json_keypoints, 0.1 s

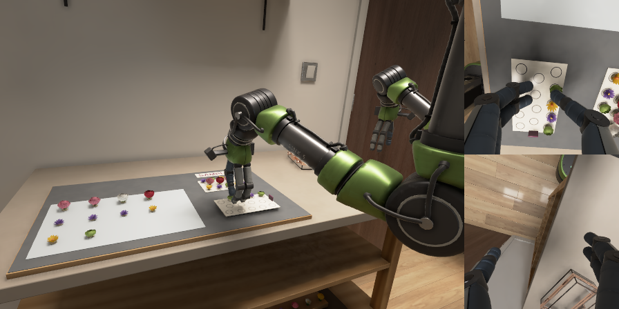R 559 -247 123, -1 0 -100, -42 91 0, 123, tips 0 -71 145, 12 70 146, -12 70 146. L 445 367 51, 0 0 -100, 100 5 0, 25, tips 0 21 146, 12 -21 146, -12 -20 146. Base. Camera -140 607 337, 90 -35 -28, -35 -94 4
{"right": {"points": [559.7, -247.3, 243.4, 589.1, -312.2, 123.2, 528.9, -182.1, 123.7], "thumb": [0.0, -70.8, 145.4], "index": [11.5, 69.7, 146.5], "middle": [-11.5, 69.7, 146.5]}, "left": {"points": [444.1, 367.4, 170.9, 467.1, 368.4, 51.0, 422.2, 366.3, 50.8], "thumb": [0.0, 21.5, 145.8], "index": [11.5, -20.7, 146.1], "middle": [-11.5, -20.5, 146.2]}, "base": [0.0, 0.0, 0.000]}

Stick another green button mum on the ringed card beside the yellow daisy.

{"right": {"points": [559.5, -247.5, 243.5, 589.2, -312.7, 123.2, 528.6, -181.8, 123.8], "thumb": [0.0, -71.0, 145.3], "index": [11.5, 70.4, 146.7], "middle": [-11.5, 70.4, 146.7]}, "left": {"points": [444.2, 367.4, 173.3, 467.2, 368.5, 53.4, 421.9, 366.3, 53.2], "thumb": [0.0, 21.8, 145.9], "index": [11.5, -20.5, 146.2], "middle": [-11.5, -20.2, 146.2]}}
